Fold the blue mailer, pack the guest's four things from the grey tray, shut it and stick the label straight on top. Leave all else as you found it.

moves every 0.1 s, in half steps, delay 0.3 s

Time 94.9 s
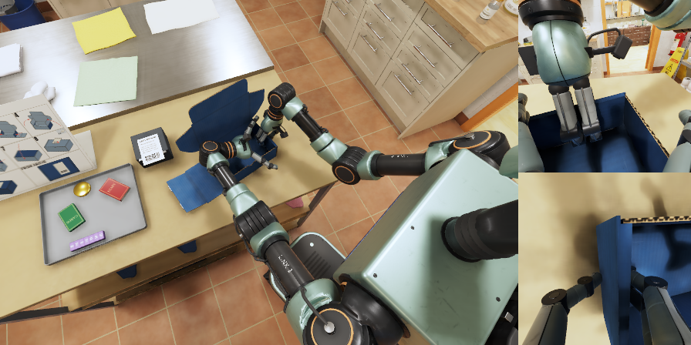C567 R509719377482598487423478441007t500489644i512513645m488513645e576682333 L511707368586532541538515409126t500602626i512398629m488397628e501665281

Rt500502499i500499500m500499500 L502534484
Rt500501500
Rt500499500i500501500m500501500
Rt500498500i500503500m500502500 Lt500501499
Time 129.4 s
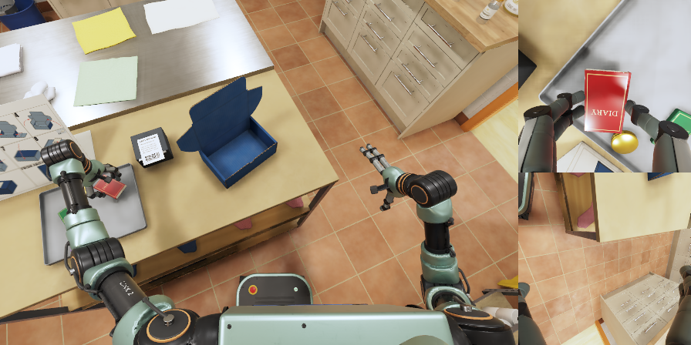C567 R594687324486587548467450580126t500398625i512600630m488602629e627686240 L369711324500600501461501408053t500536645i512466647m488465647e409658255

Rt500505504i500495503m500495503 L507492498i500510498m500509498
Rt500512510i500487508m500487508 L533464494500502500500
Rt500512510i500487508 L565438488499504502500
Rt500511510i500488508m500488508 L599436487501508502500
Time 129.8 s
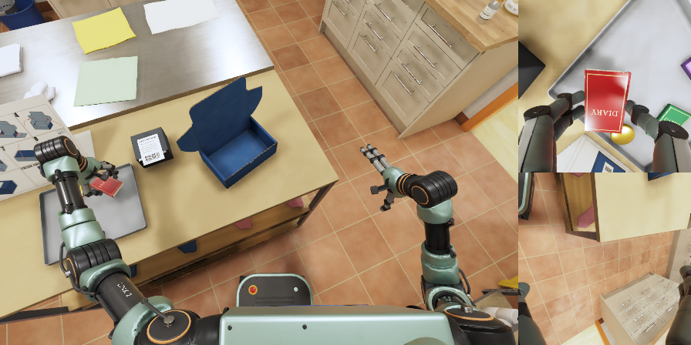C567 R594687324486587548467450580126t500398625i512600630m488602629e627686240 L369708324500600501461501408053t500536645i512466647m488465647e408657254

Rt500511508i500489508m500490507 L625450489502510501500
Rt500512508i500488507m500487508 L636462492508512500500
Rt500515508i500488507m500487508 L638468495515512500500
Ri500487504m500487505 L637472497516512494500
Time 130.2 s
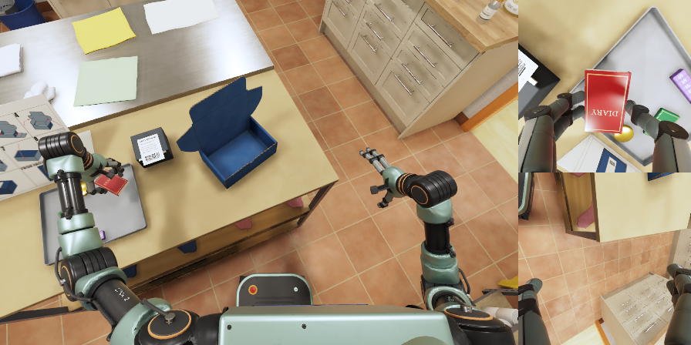C567 R594687324486587548467450580126t500409635i512588638m488590636e627686240 L381698323499600502458501409053t500536646i512466647m488466646e406659248

Rt500509503i500489502m500488503 L638478501518514486500
Rt500506501i500488501m500489501 L638486511517516482500
Rt500505500i500488500m500487500 L633492523519516482500
Rt500504500i500488500m500488500 L630496540523514490500
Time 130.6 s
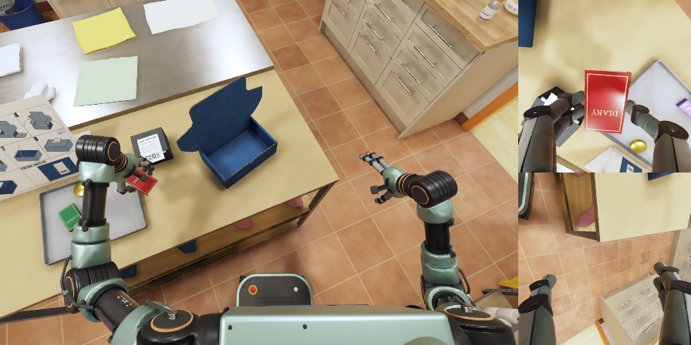C567 R594687324486587548467450580126t500424644i512574646m488576645e627686240 L409692322499599510450509414053t500536646i512466647m488466646e407664243

Rt500508500i500488500m500488500 L626498554525514498500
Rt500510500i500488500m500487500 L617500566524512504500
Rt500510500i500488500m500487500 L605502571521510508500
Rt500509500i500488500m500487500 L591504570512508516500
